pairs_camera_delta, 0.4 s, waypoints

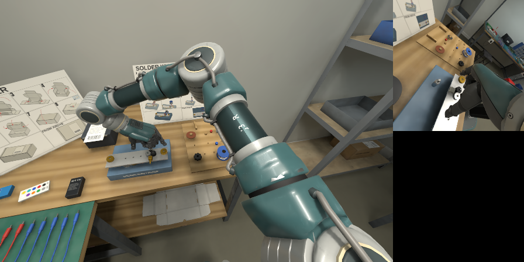R -180 54 583, 0 72 70, 99 -11 11, 71, tips 15 -12 123, 15 104 124, 6 43 74, -10 40 66, -21 39 59. Base. Head -31 44. Camera 554, 0 -72 -70

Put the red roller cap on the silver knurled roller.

position x=+14 y=-10 z=+4 rotation rx=+0.1 ry=-3.2 rz=-3.1 grip=-21 thumb thumb_x=+0 thumb_y=+16 thumb_z=+0 index index_x=+0 index_y=-12 index_z=+1 middle middle_x=+0 middle_y=+0 middle_z=+0 ring ring_x=+0 ring_y=+0 ring_z=+0 little little_x=+0 little_y=+0 little_z=+0 | base forward=+0 left=+0 turn_left=+0.0 | head pan=+0.1 tilt=+0.0
